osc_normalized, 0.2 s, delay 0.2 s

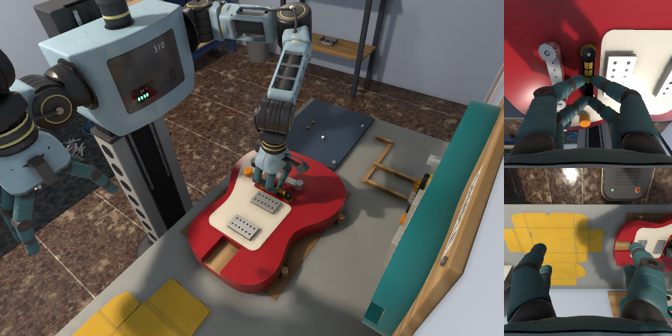R 354 -361 321, 0 0 -100, 0 100 0, 112, tips 19 -66 131, 19 66 131, -19 66 131, -19 -66 131. L 446 32 71, -9 1 -100, -2 -100 0, 7, tips 19 12 130, 19 -11 131, -19 -8 130, -19 8 130. Base. Camera 776 -415 684, -47 53 -71, 80 60 -7

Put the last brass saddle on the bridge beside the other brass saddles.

[0.000, 0.000, 0.000, 0.000, 0.000, 0.000, -1.00, 0.000, 0.000, 0.000, 0.000, 0.000, 0.000, 0.000, 0.000, 0.000, 0.000, 0.000, 0.000, 0.000, 0.000, 0.000, 0.000, 0.000, 0.000, 0.79, 0.000, 0.030, 0.006, 0.000, -0.029, 0.003, 0.000, -0.021, -0.001, 0.000, 0.021, 0.000, 0.000, 0.000, 0.000]
